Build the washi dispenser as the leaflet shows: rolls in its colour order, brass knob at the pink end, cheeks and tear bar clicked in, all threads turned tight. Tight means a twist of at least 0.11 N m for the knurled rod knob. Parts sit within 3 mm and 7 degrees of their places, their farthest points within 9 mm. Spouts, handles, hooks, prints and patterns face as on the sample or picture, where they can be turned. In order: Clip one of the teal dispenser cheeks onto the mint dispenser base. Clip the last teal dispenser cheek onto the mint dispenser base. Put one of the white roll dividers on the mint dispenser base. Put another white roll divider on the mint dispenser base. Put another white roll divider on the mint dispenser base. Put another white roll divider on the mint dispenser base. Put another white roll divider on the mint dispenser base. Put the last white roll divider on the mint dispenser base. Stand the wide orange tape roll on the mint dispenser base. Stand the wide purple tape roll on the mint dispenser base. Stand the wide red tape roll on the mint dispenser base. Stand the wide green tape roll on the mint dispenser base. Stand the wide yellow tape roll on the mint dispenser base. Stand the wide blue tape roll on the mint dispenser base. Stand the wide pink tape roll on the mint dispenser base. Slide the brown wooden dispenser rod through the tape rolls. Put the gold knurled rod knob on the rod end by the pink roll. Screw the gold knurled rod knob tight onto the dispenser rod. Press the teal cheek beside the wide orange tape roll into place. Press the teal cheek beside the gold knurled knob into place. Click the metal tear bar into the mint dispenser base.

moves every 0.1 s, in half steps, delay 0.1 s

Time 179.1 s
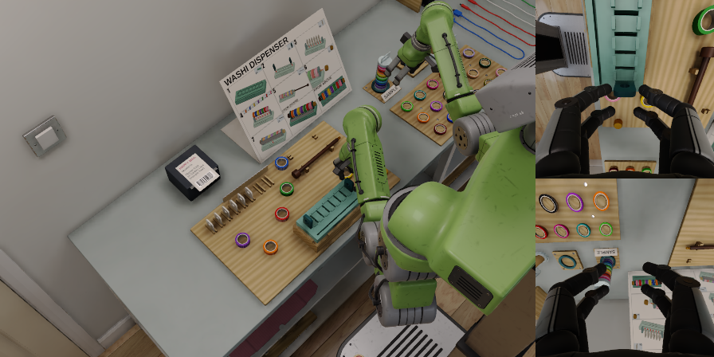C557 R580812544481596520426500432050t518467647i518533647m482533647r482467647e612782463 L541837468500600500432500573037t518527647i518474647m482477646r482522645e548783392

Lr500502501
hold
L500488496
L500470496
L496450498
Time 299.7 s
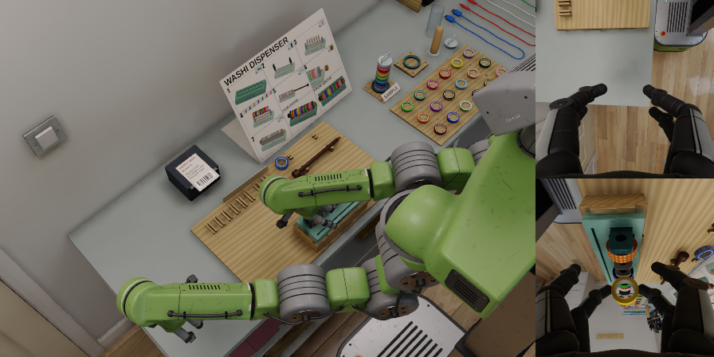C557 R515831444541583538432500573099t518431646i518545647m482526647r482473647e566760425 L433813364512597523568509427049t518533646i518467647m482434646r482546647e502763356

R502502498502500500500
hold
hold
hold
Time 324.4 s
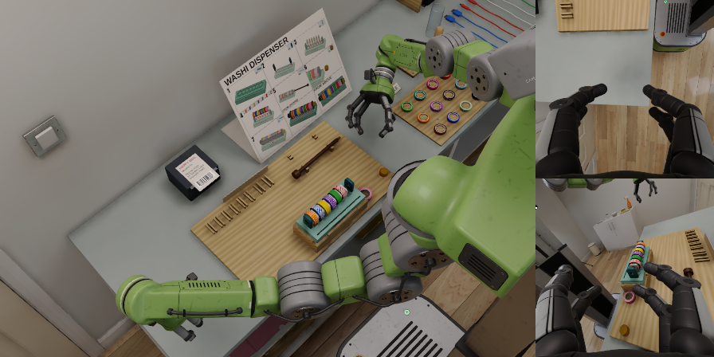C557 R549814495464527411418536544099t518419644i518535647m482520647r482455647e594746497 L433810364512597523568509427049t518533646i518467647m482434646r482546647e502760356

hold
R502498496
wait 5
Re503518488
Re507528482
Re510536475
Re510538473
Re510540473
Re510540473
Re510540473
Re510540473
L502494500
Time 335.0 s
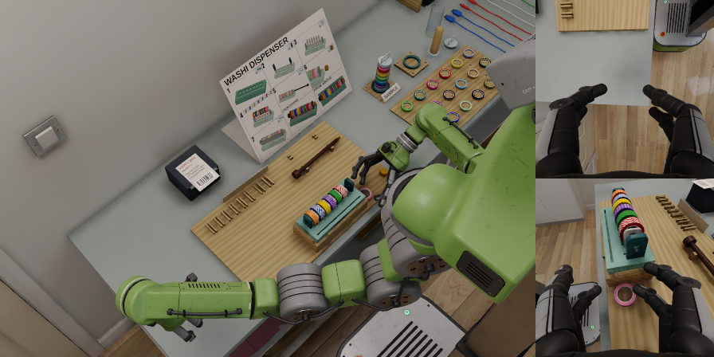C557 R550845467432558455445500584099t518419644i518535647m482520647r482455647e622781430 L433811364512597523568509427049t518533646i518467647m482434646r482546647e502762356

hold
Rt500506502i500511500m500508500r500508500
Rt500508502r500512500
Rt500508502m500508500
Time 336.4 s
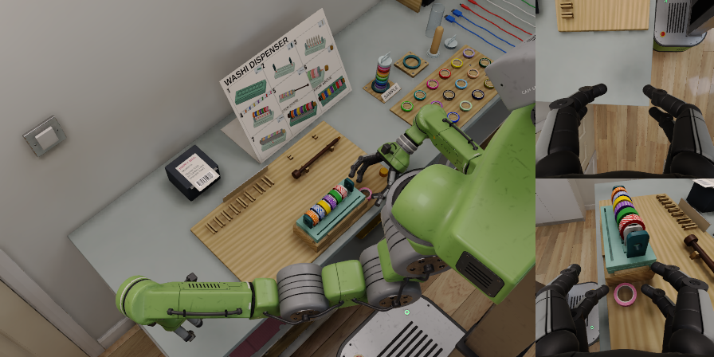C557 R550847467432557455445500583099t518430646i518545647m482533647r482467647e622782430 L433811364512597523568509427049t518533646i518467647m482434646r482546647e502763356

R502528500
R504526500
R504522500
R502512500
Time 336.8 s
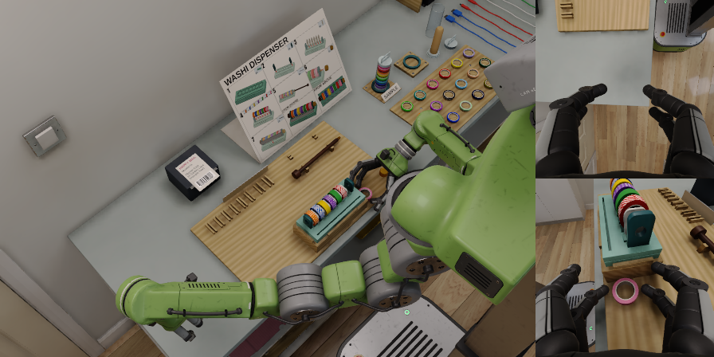C557 R550853467432557455445500583099t518430646i518545647m482533647r482467647e621785431 L433810364512597523568509427049t518533646i518467647m482434646r482546647e502763356

hold
hold
hold
Rm500492500r500508500
hold
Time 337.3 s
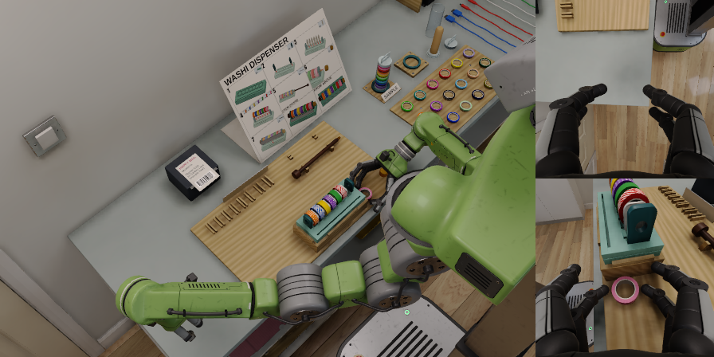C557 R550854467432557455445500583099t518430646i518545647m482532647r482467647e621785432 L433810364512597523568509427049t518533646i518467647m482434646r482546647e502763356

hold
Rm500495500r500505500
Rm500493499r500507499
Rm500491498r500510498
Rm500489497r500511497
Rr500512497
Rm500488497r500513497
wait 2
R502482500
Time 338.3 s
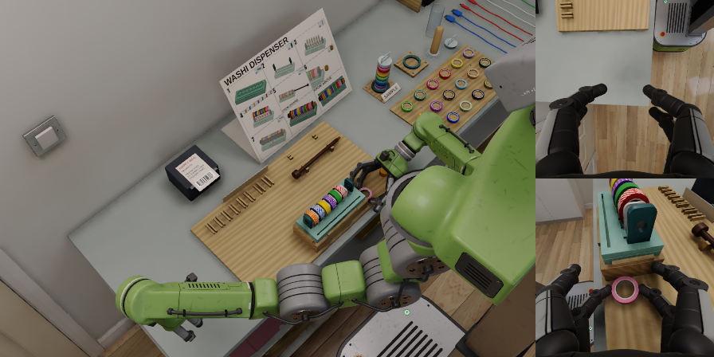C557 R550854467432557455445500583099t518430646i518545647m482527647r482474647e621785431 L433810364512597523568509427049t518533646i518467647m482434646r482546647e502763356

R502462500
R498450504504500496500
R492448507509498487500
R479452513520496475500
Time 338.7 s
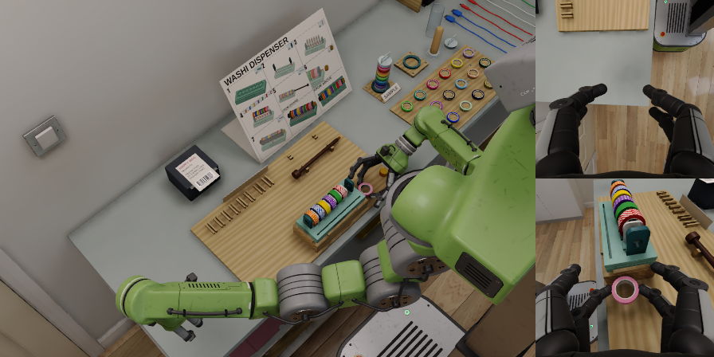C557 R550846468433560456445500584099t518430646i518545647m482527647r482474647e622784429 L433810364512597523568509427049t518533646i518467647m482434646r482546647e502763356

R467460518530494462500
R459460519535494458500
R459458513537494455500
R458456505537496453500
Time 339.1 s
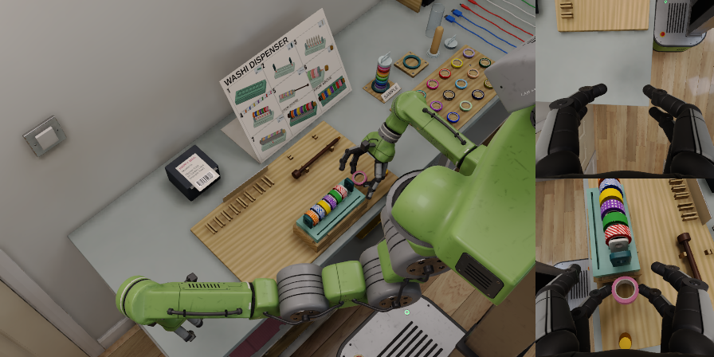C557 R543839471454583469441498581099t518430646i518545647m482527647r482474647e621780430 L433811364512597523568509427049t518533646i518467647m482434646r482546647e502763356

R458456499539496453500
R457456493539494453500
R459458487537494453500
R462462478537494453500
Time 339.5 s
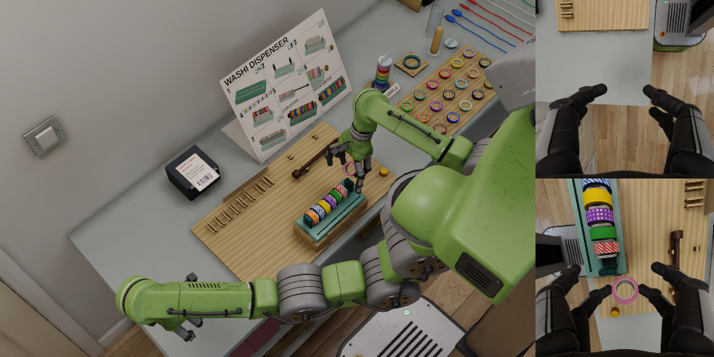C557 R535830471486599493437497578099t518430646i518545647m482527647r482474647e611774435 L433810364512597523568509427049t518533646i518467647m482434646r482546647e502763356

R466472468537496455500
R477488457539496455500
R491506453537494453500
R505520458533494458500
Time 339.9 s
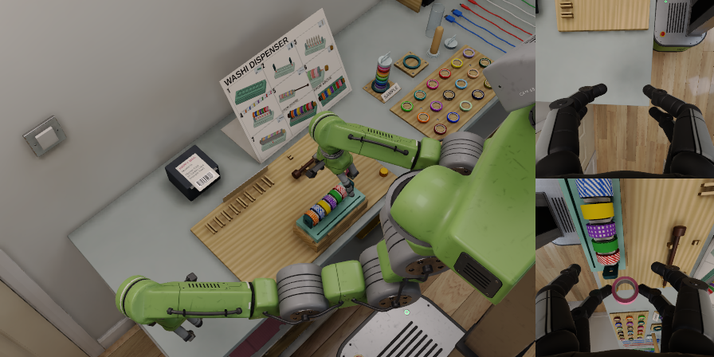C557 R529826465519596520434498575099t518430646i518545647m482527647r482474647e594767435 L433811364512597523568509427049t518533646i518467647m482434646r482546647e502763356

R512526465530496464500
R514524477522498474500
R511514487513498483500
R508506493505498492500
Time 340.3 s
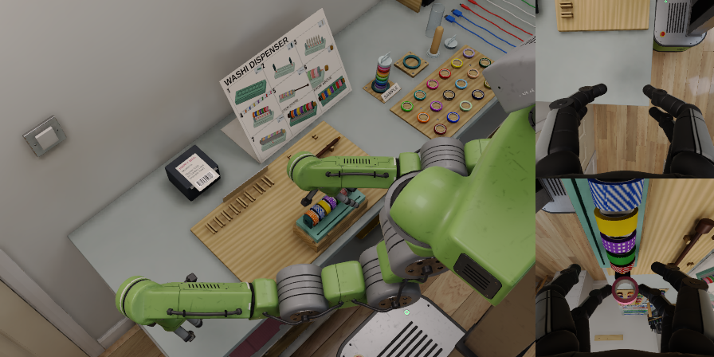C557 R531830459540583538432500573099t518430646i518545647m482527647r482474647e583765431 L433811363512597523568509427049t518533646i518467647m482434646r482546647e502763356

R504502498502500498500
hold
hold
hold
hold
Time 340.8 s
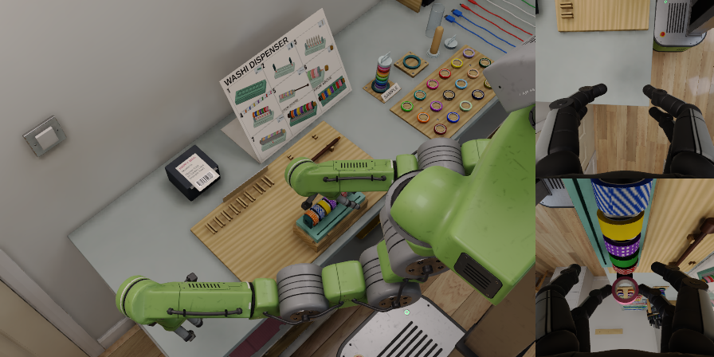C557 R531831459542582539431500573099t518430646i518545647m482527647r482474647e581765430 L433811364512597523568509427049t518533646i518467647m482434646r482546647e502763356

hold
R504508500e502514500
R502518498498500502500
R504524498
R500522498
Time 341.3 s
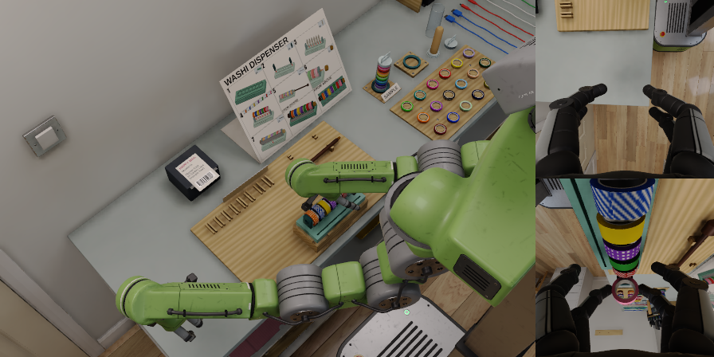C557 R531833459542582539431500573099t518430646i518545647m482527647r482474647e581767430 L433811364512597523568509427049t518533646i518467647m482434646r482546647e502764356

R504526500
R502526500
R504522500
R502518500
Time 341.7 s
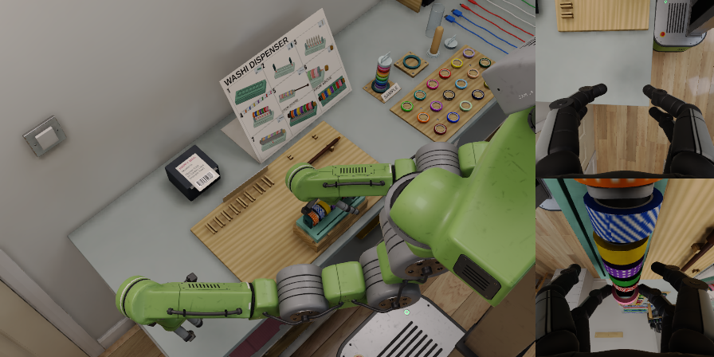C557 R531838459541582539431500573099t518430646i518545647m482527647r482474647e581769430 L433811364512597523568509427049t518533646i518467647m482434646r482546647e502764356

hold
hold
R504498500
hold
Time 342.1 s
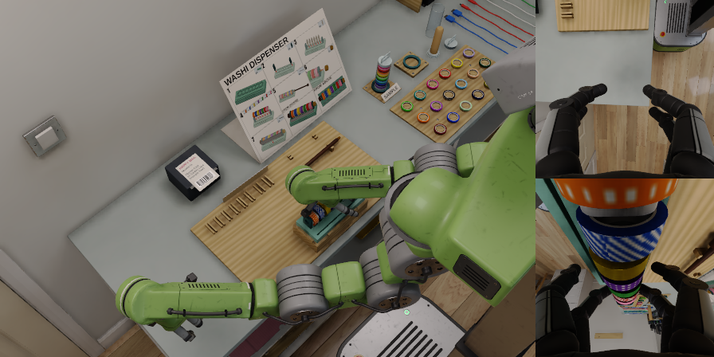C557 R531841459541582539431500573099t518430646i518545647m482527647r482474647e580770430 L433811364512597523568509427049t518533646i518467647m482434646r482546647e502764356

Rm500506500r500494500
Rm500509500r500491500
Rm500509500r500491500
Rm500505500
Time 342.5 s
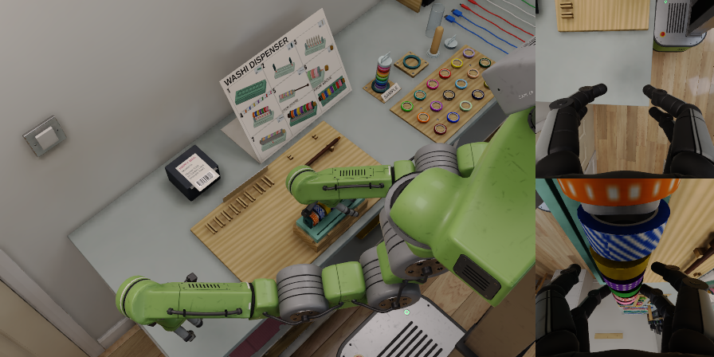C557 R531841459541583539431500573099t518430646i518545647m482531647r482470647e580770430 L433811364512597523568509427049t518533646i518467647m482434646r482546647e502764356

Rm500500499r500500499
Rm500498500
Rm500498500r500502500
Rr500501500
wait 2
R502478500
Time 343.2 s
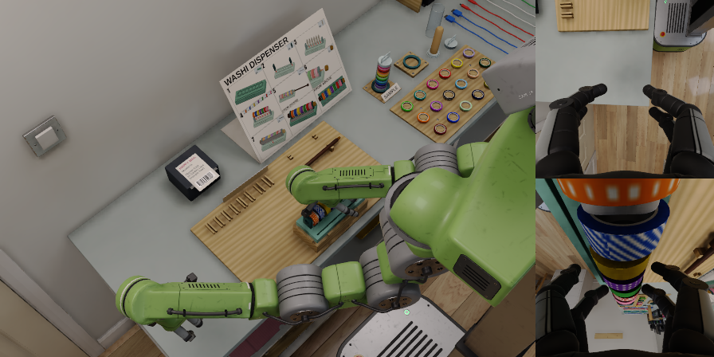C557 R531841459541582539431500573099t518430646i518545647m482533647r482467647e580770430 L433811364512597523568509427049t518533646i518467647m482434646r482546647e502764356

R500456502500500502500
R493434515497498512500
R484426533492496523500
R464440565486496533500
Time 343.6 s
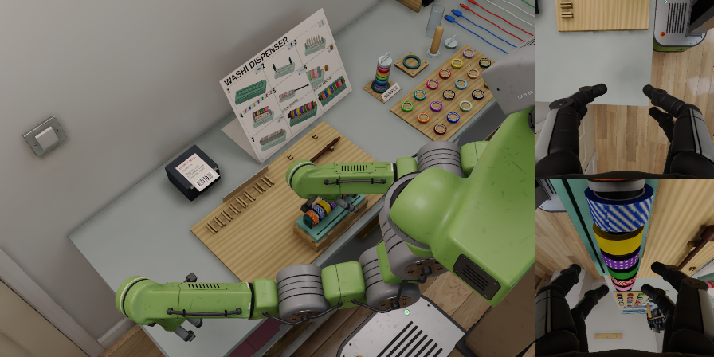C557 R530833460538584538431498572099t518430646i518545647m482533647r482467647e583767430 L433811364512597523568509427049t518533646i518467647m482434646r482546647e502764356

R444468592485496539500
R433500607483494543500
R433526605483494545500
R444552590485494543500
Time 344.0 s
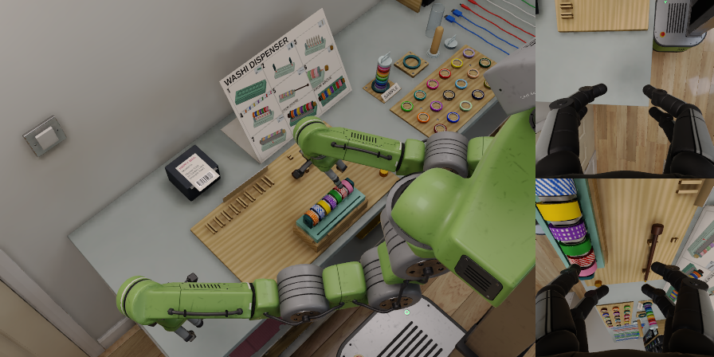C557 R519826476513595529430488571099t518430646i518545647m482533647r482467647e585768438 L434810364512597523568509427049t518533646i518467647m482434646r482546647e502764356

R457564569489494539500
R477560542492496531500
R491546521493498522500
R500528506497498512500
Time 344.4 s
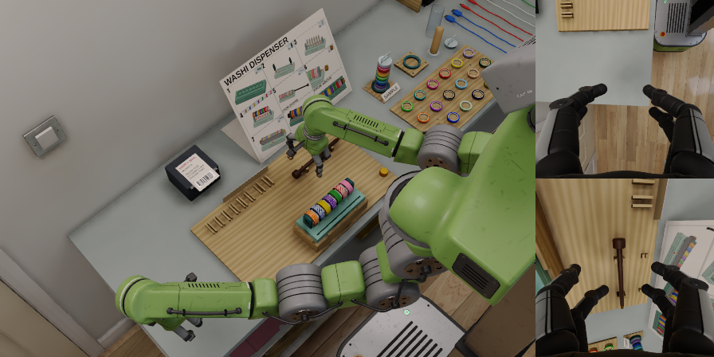C557 R509837491488597520433477570099t518430646i518545647m482533647r482467647e586773445 L433811364512597523568509427049t518533646i518467647m482434646r482546647e502764356

hold
hold
R502500500500500502500
hold
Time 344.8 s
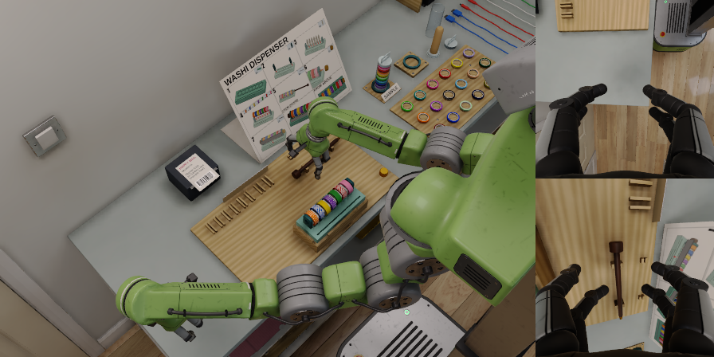C557 R508841492483597519433474570099t518430646i518545647m482533647r482467647e588775445 L433810364512597523568509427049t518533646i518467647m482434646r482546647e502764356

hold
Rt500511501i500491500m500491500r500508500
Rt500522504i500488500m500490500r500509500
Rt500525503i500489500m500490499r500509500
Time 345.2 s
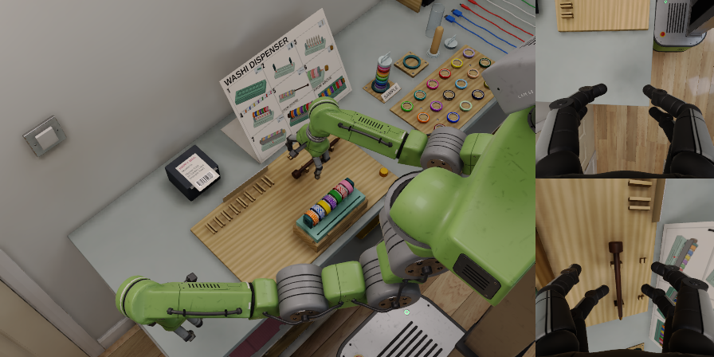C557 R508841492482597519434474570094t518433647i518544647m482531647r482469647e589775445 L433811364512597523568509427049t518533646i518467647m482434646r482546647e502764356

Rt500525501i500490500r500506500
Rt500525498i500490500m500497500
Rt500520497i500490500
Ri500491499
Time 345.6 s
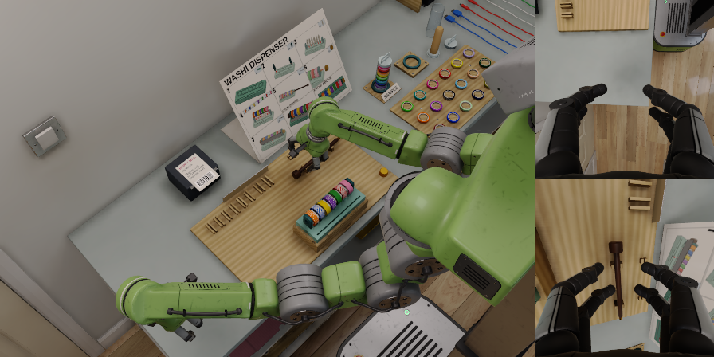C557 R508841492482597519434474570047t518467649i518530647m482522646r482478647e589775445 L433811364512597523568509427049t518533646i518467647m482434646r482546647e502764356

hold
Ri500497500
hold
hold
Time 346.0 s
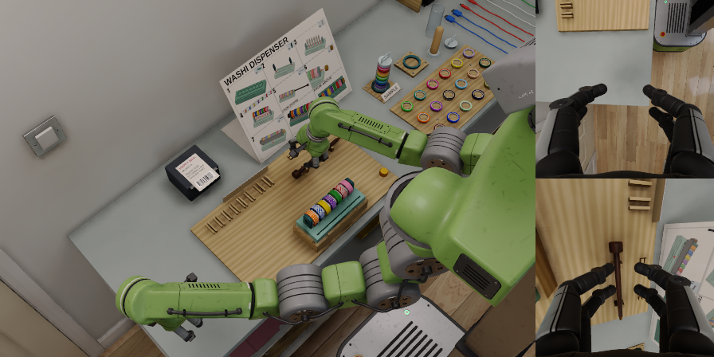C557 R508841492482597519434474570027t518478647i518521647m482521647r482479647e589775445 L433811364512597523568509427049t518533646i518467647m482434646r482546647e502764356

R502504500e498512500 L504502500e498508500
R502516500e498524500 L504516500e498520500
R502532498e498536500 L504532500e498534500
R502540500e498540500 L502540500e498542500
R504540500e498544500 L502540500e496542500
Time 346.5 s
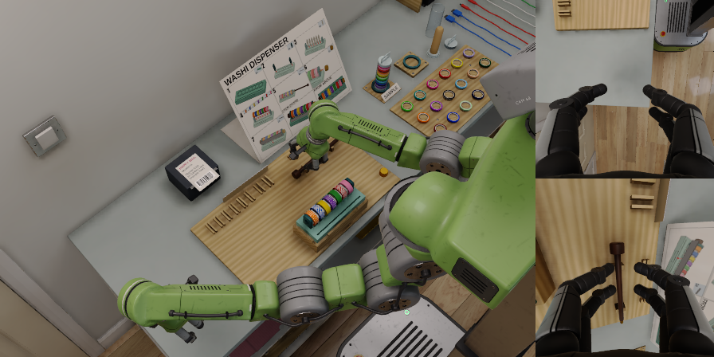C557 R508845492482597519434474570027t518478647i518521647m482521647r482479647e588779445 L433814364512597523568509427049t518533646i518467647m482434646r482546647e502767356

R502528500e498532500 L502528500e498530500
Le498514500
hold
R504498500
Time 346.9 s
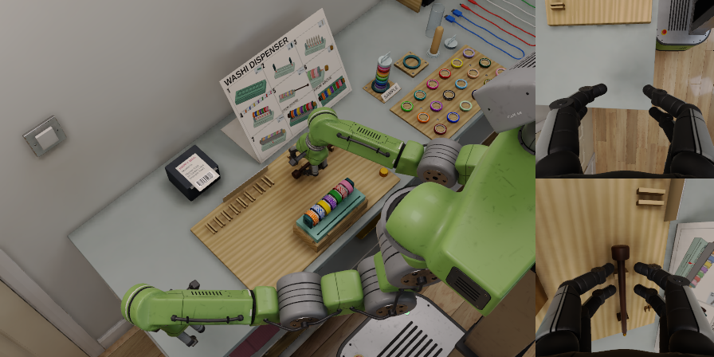C557 R508851492482597519434474570027t518478647i518521647m482521647r482479647e588786445 L433820364512597523568509427049t518533646i518467647m482434646r482546647e502774356

hold
hold
R502508500
R502516500
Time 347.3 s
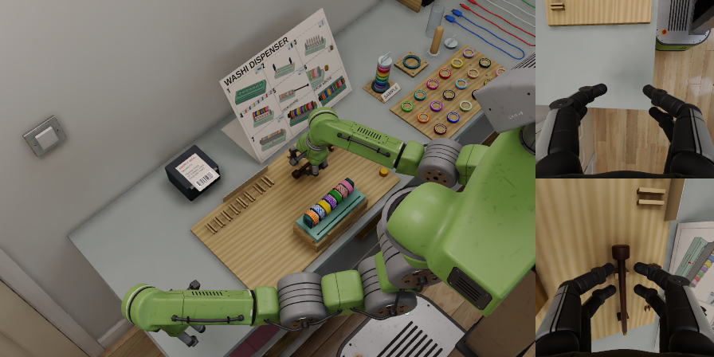C557 R508851491482597519434474570027t518478647i518521647m482521647r482479647e589786445 L433820364512597523568509427049t518533646i518467647m482434646r482546647e502774356

R504518500
R504516500
R504510500
hold
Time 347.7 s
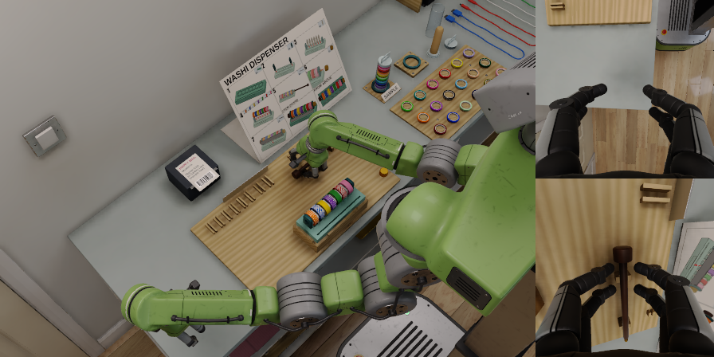C557 R508854492482597519434474570027t518478647i518521647m482521647r482479647e588787445 L433820364512597523568509427049t518533646i518467647m482434646r482546647e502774356

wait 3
R504498500t500506500i500494500m500494500r500505500 Lt500495500i500505500m500506500r500494500
R504496500 Lm500512500r500489500
R504496500t500506500i500494500m500494500r500505500 Lt500495500i500505500m500513500r500488500
Rt500506500i500494500m500494500r500505500 Li500504500m500513500r500488500
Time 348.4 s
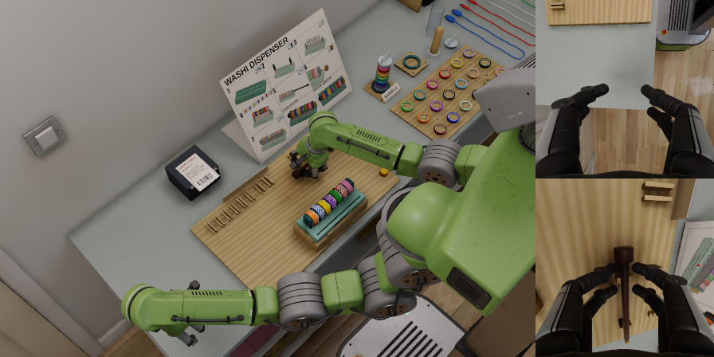C557 R508855491482597519434474570018t518483647i518517647m482517647r482482647e589787445 L433820364512597523568509427042t518529646i518470647m482440646r482541647e502774356

Rt500506500i500494500m500494500r500505500 Li500502500m500513500r500489500
Rt500506500i500494500m500494500r500505500 Lm500513500r500495500
Rt500501499i500499499m500499499r500505500 Lm500512500r500496500
R502496500t500504498i500496498m500496498r500502499 Lm500512500
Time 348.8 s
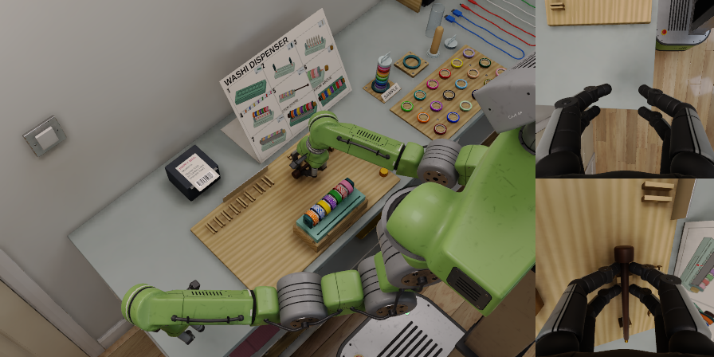C557 R508855491482597519434474570009t518488648i518513648m482513648r482487647e589787445 L433820364512597523568509427037t518527646i518474647m482457646r482528647e502774356

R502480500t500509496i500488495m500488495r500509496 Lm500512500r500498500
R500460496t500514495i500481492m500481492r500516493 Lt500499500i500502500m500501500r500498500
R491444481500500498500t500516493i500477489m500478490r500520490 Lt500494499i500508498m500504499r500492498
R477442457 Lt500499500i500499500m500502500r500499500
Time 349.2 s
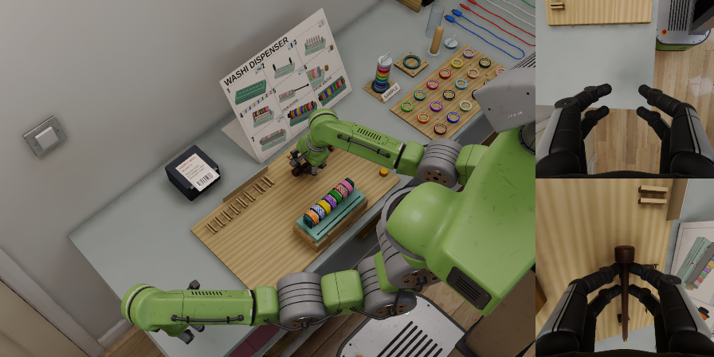C557 R508851491482597519434474570007t518489647i518512647m482511647r482488647e589786445 L433820364512597523568509427036t518526646i518474647m482469646r482526647e502774356

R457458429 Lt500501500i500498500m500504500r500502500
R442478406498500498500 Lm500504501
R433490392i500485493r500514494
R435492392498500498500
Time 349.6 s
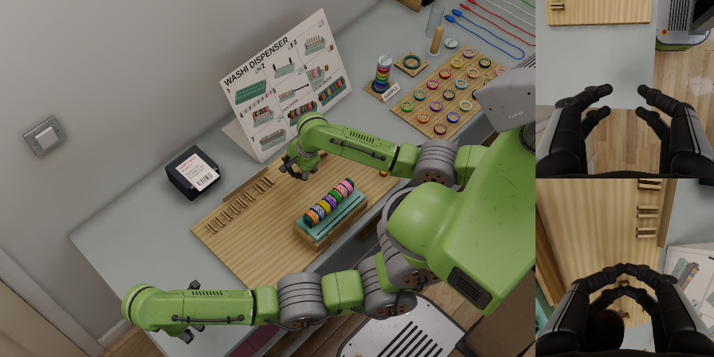C557 R500842478483597518433475570000t518494645i518505644m482505644r482494644e583782441 L433820364512597523568509427034t518525646i518475646m482472646r482525646e502774356

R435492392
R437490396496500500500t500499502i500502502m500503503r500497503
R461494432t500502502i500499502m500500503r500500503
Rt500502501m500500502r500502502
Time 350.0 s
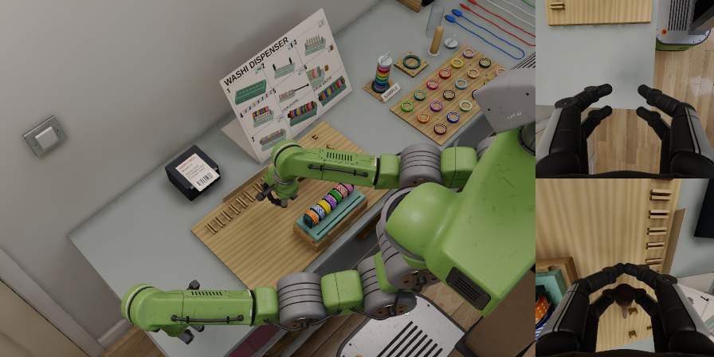C557 R485841456485597518433477571000t518494646i518506645m482504645r482494645e572776434 L433820364512597523568509427035t518525646i518474646m482473647r482526646e502774356

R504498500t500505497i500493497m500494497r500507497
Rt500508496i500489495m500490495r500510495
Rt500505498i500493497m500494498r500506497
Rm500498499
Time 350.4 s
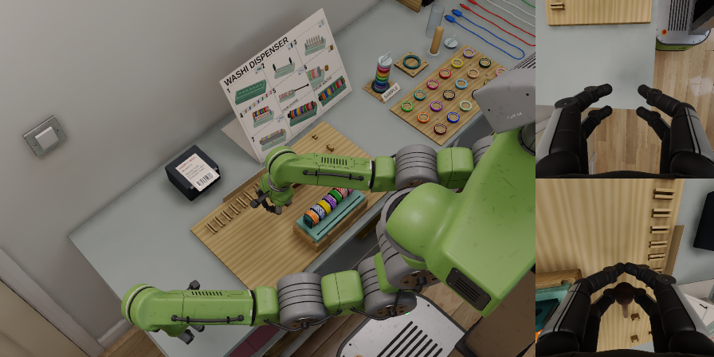C557 R484841453484597517433477571000t518494647i518506647m482502645r482496646e570775433 L433820364512597523568509427035t518525646i518474646m482473647r482526646e502774356

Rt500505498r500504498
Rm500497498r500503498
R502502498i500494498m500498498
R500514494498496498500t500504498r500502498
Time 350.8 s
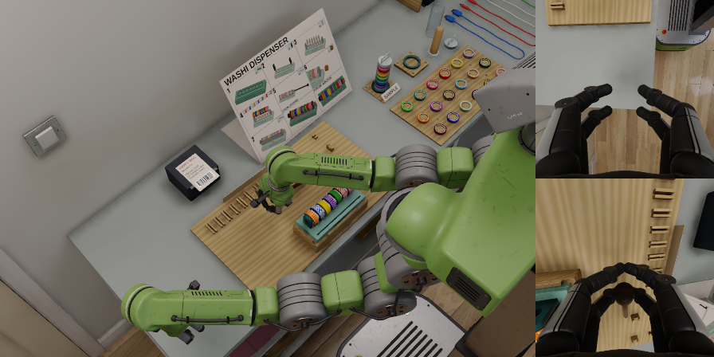C557 R483841453484597517433477571000t518494647i518506647m482504646r482494646e570775433 L433820364512597523568509427035t518525646i518474646m482473647r482526646e502774356

R497526488496492494500m500499499
R497534484494490494500m500499499r500501499
R495534482494490494500
R497536484494490494500i500495498
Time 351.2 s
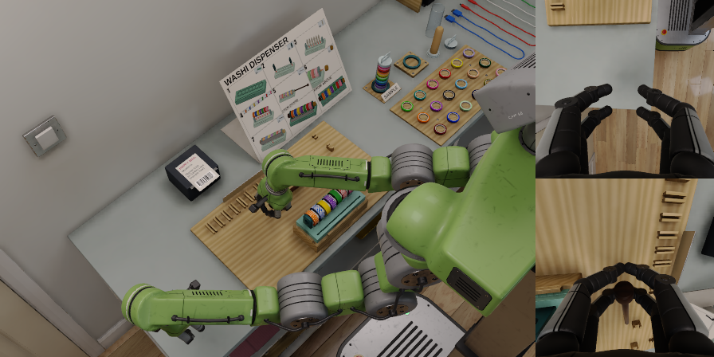C557 R482846451486598513429481568000t518494647i518506647m482505646r482493646e568775434 L433820364512597523568509427035t518525646i518474646m482473647r482526646e502774356

R497532486494490494500t500504498
R499532488494490494500
R499528490496492494500
R502522494t500503498
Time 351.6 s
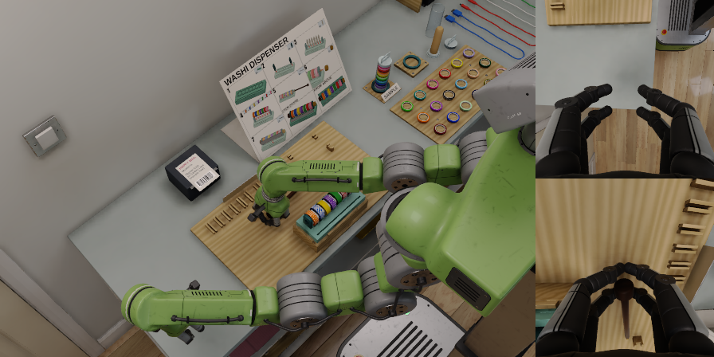C557 R481853448490599508424487564000t518494647i518506647m482506646r482493646e563773434 L433820364512597523568509427035t518525646i518474646m482473647r482526646e502774356

R502514498498498500500
R504506500
Ri500496498
R504498500500500500500
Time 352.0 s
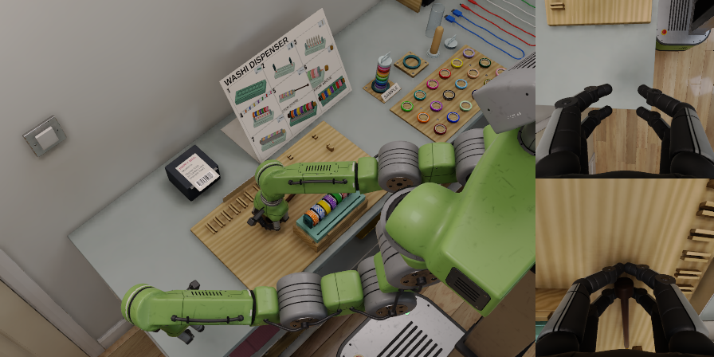C557 R481857447492599506422490562000t518493647i518506647m482506645r482493646e560773434 L433820364512597523568509427035t518525646i518474646m482473647r482526646e502774356

hold
Ri500496498
Rt500502498i500497498m500499499r500501499
Rt500495499i500504499m500506500r500494500
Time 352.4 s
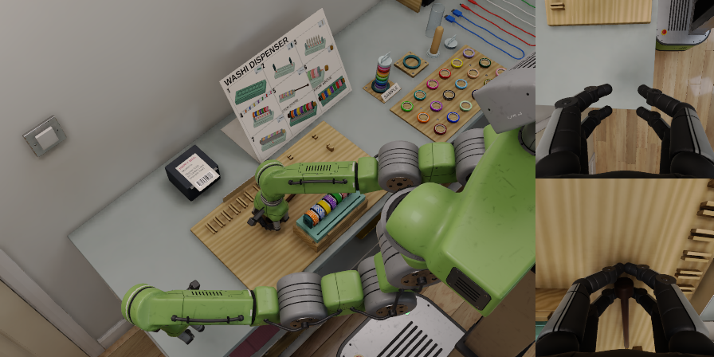C557 R481857447492599506422490562000t518493646i518506647m482506645r482493646e560773434 L433820364512597523568509427035t518525646i518474646m482473647r482526646e502774356

Rt500485500i500515500m500517501r500484501
Rt500481500i500520501m500521501r500480501
Rt500486501m500516501r500486501
R502498500m500508500
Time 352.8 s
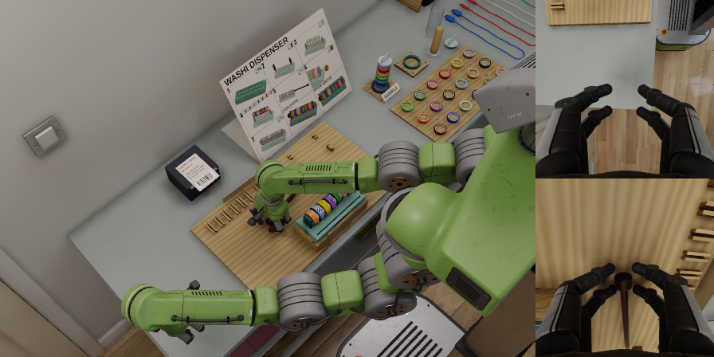C557 R481857447492599506422490562029t518477646i518521647m482523646r482477647e560773434 L433820364512597523568509427035t518525646i518474646m482473647r482526646e502774356

Rt500499500i500503500m500502500r500498500
Rt500499500m500501500
Rt500505499i500492498m500493499r500507498
Rt500510497i500484495m500486496r500515496
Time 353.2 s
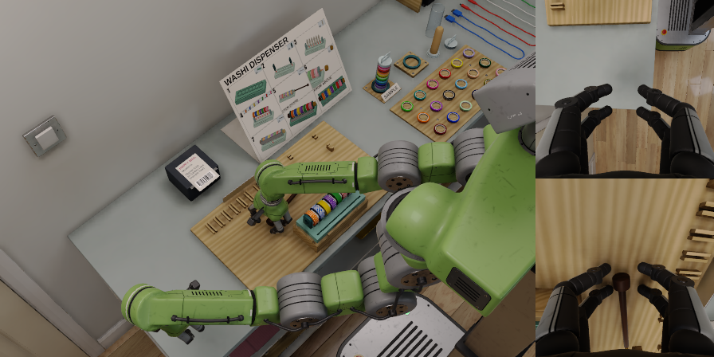C557 R481857447492599506422490562036t518474646i518526647m482527646r482474646e560772434 L433820364512597523568509427035t518525646i518474646m482473647r482526646e502774356

Rt500514496i500480493m500481494r500520494
Rt500496502i500506502m500504502r500494502
Rt500492503m500511504
Rm500512504r500487504
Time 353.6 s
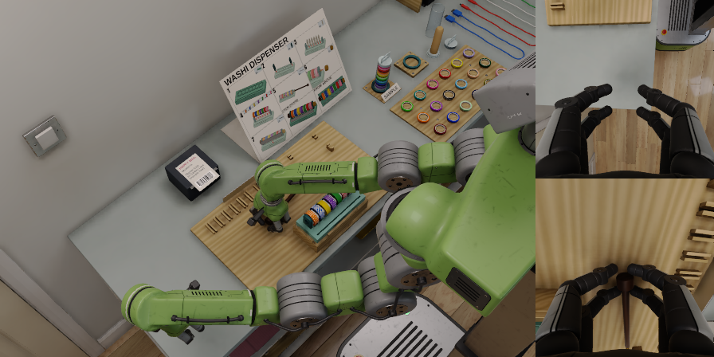C557 R481857447492599506422490562020t518480646i518516644m482518645r482483645e560772434 L433820364512597523568509427035t518525646i518474646m482473647r482526646e502774356

Rm500504501r500495501
Rr500499500
hold
hold
